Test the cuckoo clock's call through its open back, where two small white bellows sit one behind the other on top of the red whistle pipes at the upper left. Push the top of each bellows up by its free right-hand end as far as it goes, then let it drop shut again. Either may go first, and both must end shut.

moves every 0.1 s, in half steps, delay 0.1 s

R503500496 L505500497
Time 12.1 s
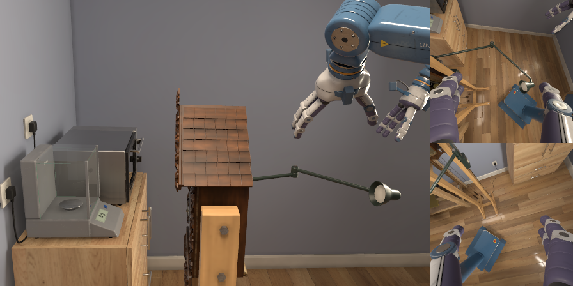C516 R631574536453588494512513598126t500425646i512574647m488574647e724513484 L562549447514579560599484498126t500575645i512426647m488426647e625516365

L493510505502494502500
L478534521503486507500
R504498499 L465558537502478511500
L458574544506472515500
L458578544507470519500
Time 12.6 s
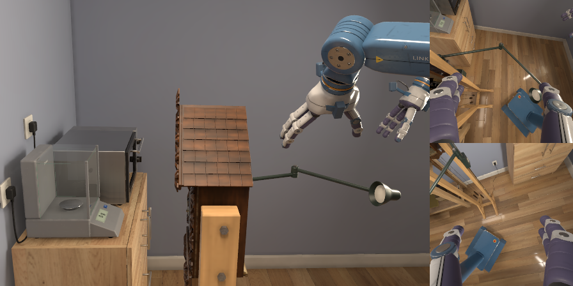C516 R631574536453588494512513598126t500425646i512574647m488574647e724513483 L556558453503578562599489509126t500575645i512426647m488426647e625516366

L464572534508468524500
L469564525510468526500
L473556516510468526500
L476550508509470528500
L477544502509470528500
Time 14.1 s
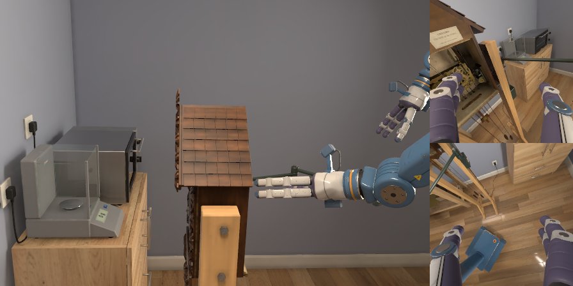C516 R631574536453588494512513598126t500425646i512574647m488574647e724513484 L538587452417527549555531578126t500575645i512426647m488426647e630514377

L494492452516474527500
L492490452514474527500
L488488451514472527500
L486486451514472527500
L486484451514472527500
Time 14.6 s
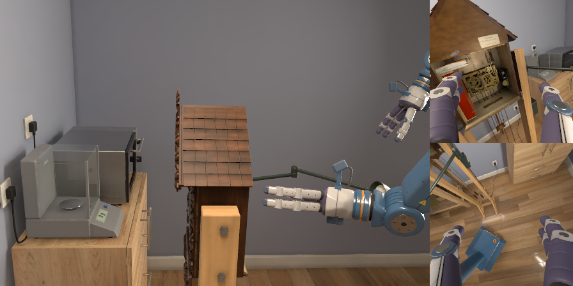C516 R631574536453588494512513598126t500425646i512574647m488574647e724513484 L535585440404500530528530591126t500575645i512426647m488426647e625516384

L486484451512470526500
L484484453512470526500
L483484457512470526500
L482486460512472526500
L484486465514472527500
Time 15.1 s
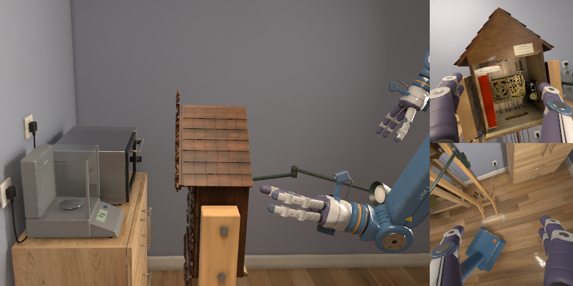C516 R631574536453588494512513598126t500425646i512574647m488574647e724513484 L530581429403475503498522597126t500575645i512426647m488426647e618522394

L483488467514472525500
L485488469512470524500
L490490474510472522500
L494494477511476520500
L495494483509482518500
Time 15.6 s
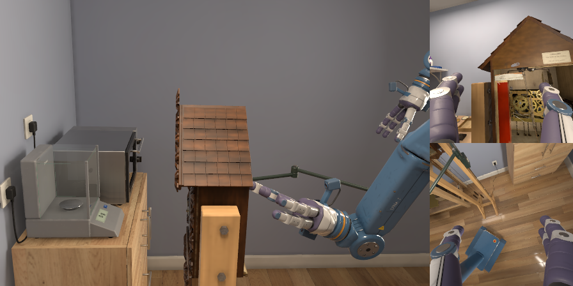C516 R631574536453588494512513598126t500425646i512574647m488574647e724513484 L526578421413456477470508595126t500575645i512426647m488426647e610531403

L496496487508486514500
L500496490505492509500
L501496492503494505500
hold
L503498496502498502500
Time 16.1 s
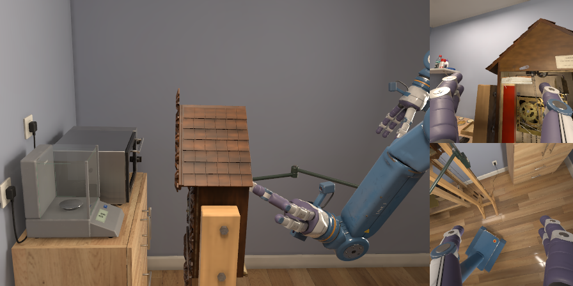C516 R631574536453588494512513598126t500425646i512574647m488574647e724513484 L525577418420450466461500592126t500575645i512426647m488426647e607535406

L503498496
hold
hold
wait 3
L505498495
L505496493
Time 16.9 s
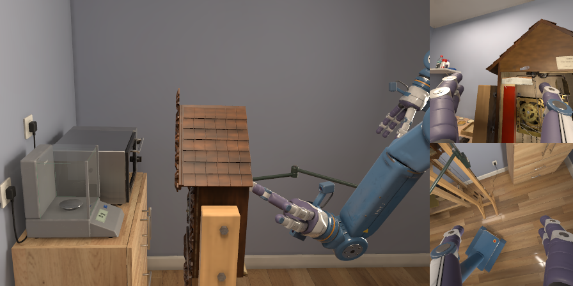C516 R631574536453588494512513598126t500425646i512574647m488574647e724513484 L525577418421450466460500592126t500575645i512426647m488426647e606536407

hold
hold
hold
L499488494500494502500
L493478491497488504500
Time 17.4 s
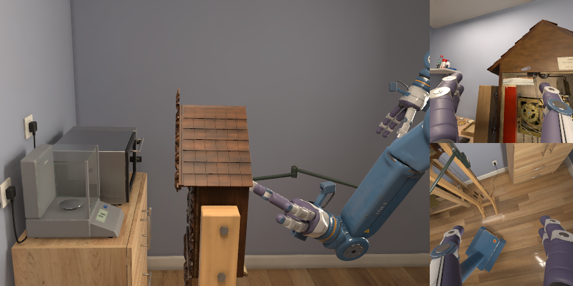C516 R631574536453588494512513598126t500425646i512574647m488574647e724513484 L526577418421450466460500592126t500575645i512426647m488426647e607535406

L491478490498486502500
L491486490500490500500
L496492489500494500500
L500496488
L504498489
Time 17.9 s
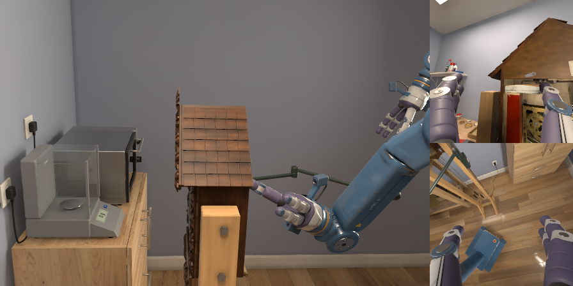C516 R631574536453588494512513598126t500425646i512574647m488574647e724513484 L523573416425449459452500588126t500575645i512426647m488426647e606536405

L504496490
L505492493496496499500
L505486495488492498500t500497501
L507482495484490497500t500496502
L509480497482488497500t500495502
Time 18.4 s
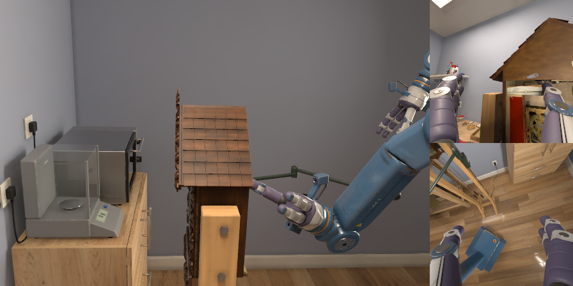C516 R631574536453588494512513598126t500425646i512574647m488574647e724513484 L524572415425448459450504587126t500578644i512426647m488426647e606535404

L509478497480488497500
L507476497478488496500t500495502
L507478497481488495500t500495502
L507482497485488495500t500495502
L507488497490492498500
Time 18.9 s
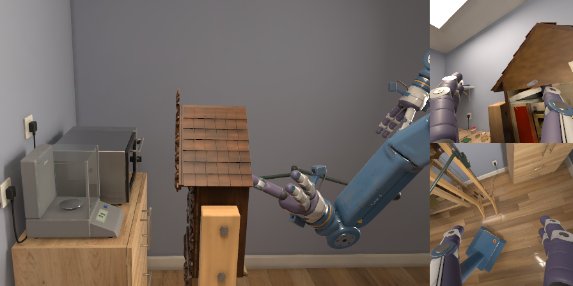C516 R631574536453588494512513598126t500425646i512574647m488574647e724513484 L525567416427444462443520580126t500577645i512426647m488426647e607533402

Lt500494502
L503496492t500494503
hold
L503498492
L501506494508502501500t500494502
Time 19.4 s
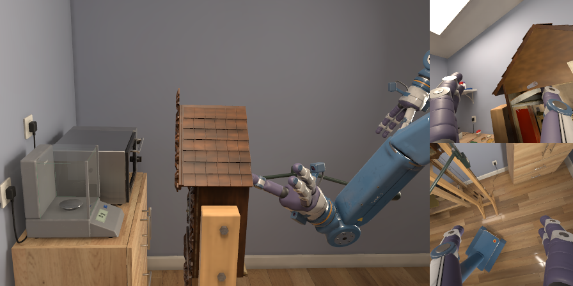C516 R631574537453588494512513598126t500425646i512574647m488574647e724513484 L525566417427443462441524577126t500576645i512426647m488426647e607533402

L499514496517506505500t500493502
L494522499525510506500
L490526500527510507500
L486524500525508506500t500497501
L486518500519504505500t500499501
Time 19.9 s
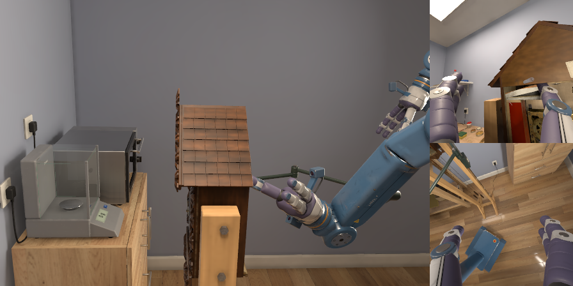C516 R631574536453588494512513598126t500425646i512574647m488574647e724513484 L523570417427446458446509583126t500572647i512426647m488426647e606536406

L489510496512500502500
L493502491t500501500
L498498487
L504498487500498500500t500501500
L504498489
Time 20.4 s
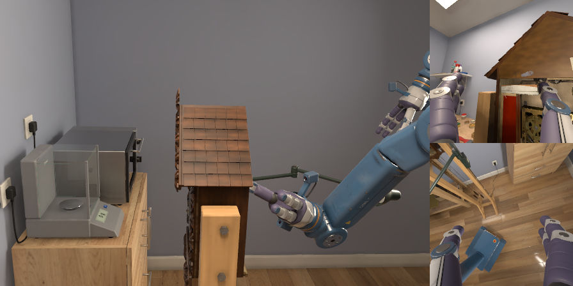C516 R631574536453588494512513598126t500425646i512574647m488574647e724513484 L520573417427448455447500585126t500574646i512426647m488426647e605538407

L504496490t500498500
L503492492498496500500
L505488495494492497500
L507484497490490496500
L509480497490490496500t500495502
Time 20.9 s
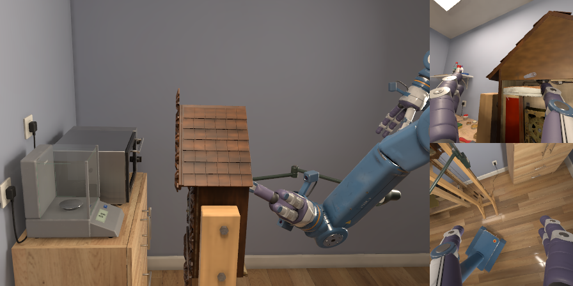C516 R631574536453588494512513598126t500425646i512574647m488574647e724513484 L521572416428448454445502583126t500577644i512426647m488426647e605537407

L509480495488490498500
L507480495488490498500
L507482497489490496500t500495502
L509482497490490496500
Lt500495502
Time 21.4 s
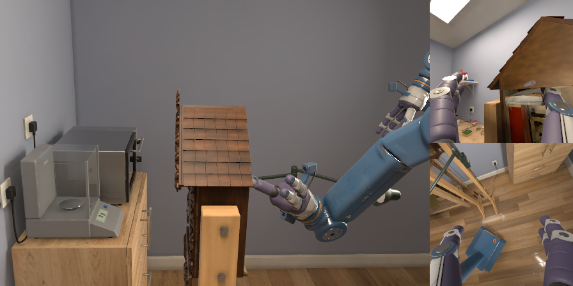C516 R631574536453588494512513598126t500425646i512574647m488574647e724513484 L522568417430446453439512578126t500576645i512426647m488426647e606536407

Lt500495503
hold
hold
L503500494506504503500
L501508496510508504500
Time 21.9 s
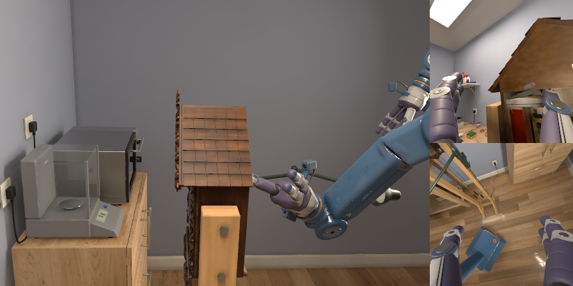C516 R631574536453588494512513598126t500425646i512574647m488574647e724513484 L522567417431445453437514576126t500576646i512426647m488426647e607536407

L500516498513512504500t500495501
L504524499515518505500
L511530498516524503500
L521530494514526498500t500499500
L537526488511528496500t500502499
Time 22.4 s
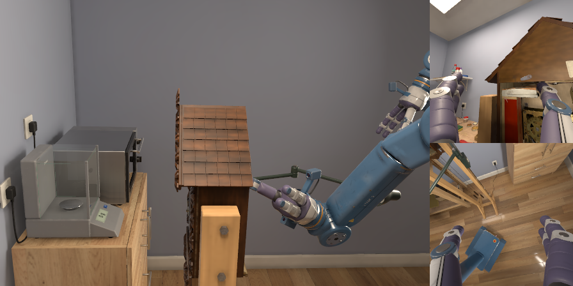C516 R631574536453588494512513598126t500425646i512574647m488574647e724513484 L522572418426448457448503585126t500571647i512426647m488426647e606537407

L549520486505528495500t500504499
L556514483503530494500t500504499
L556510481503528494500
L548508480503524494500
L538504482501520494500
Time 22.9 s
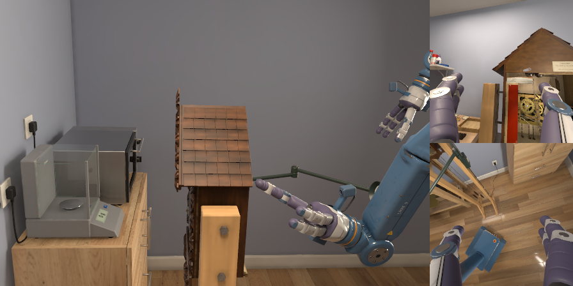C516 R631574536453588494512513598126t500425646i512574647m488574647e724513484 L534578416415454476472500596126t500575646i512426647m488426647e611530402

L522500488500512498500
hold
hold
hold
hold
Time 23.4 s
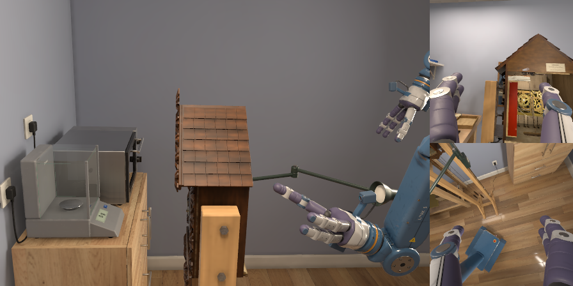C516 R631574536453588494512513598126t500425646i512574647m488574647e724513484 L538579414412456484482500598126t500575646i512426647m488426647e611528397

L503498494
hold
hold
hold
hold
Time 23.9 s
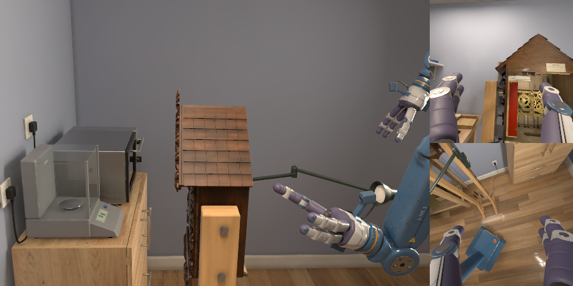C516 R631574536453588494512513598126t500425646i512574647m488574647e724513484 L539579414412456484482500598126t500575646i512426647m488426647e611528397

hold
hold
hold
hold
hold
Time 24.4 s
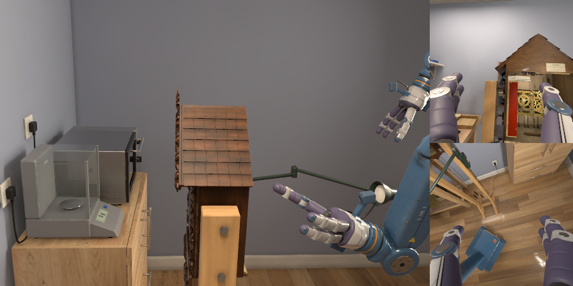C516 R631574536453588494512513598126t500425646i512574647m488574647e724513484 L538579414412456484482500598126t500575646i512426647m488426647e611528397

hold
hold
hold
hold
hold
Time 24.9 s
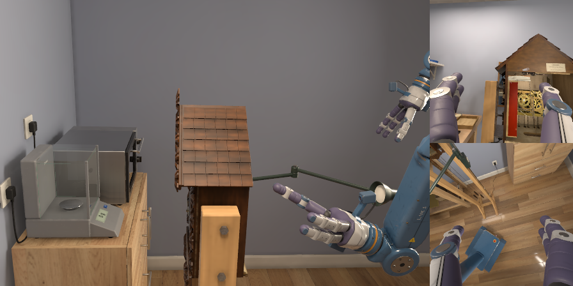C516 R631574536453588494512513598126t500425646i512574647m488574647e724513484 L538579414412456484482500598126t500575646i512426647m488426647e611528397

done
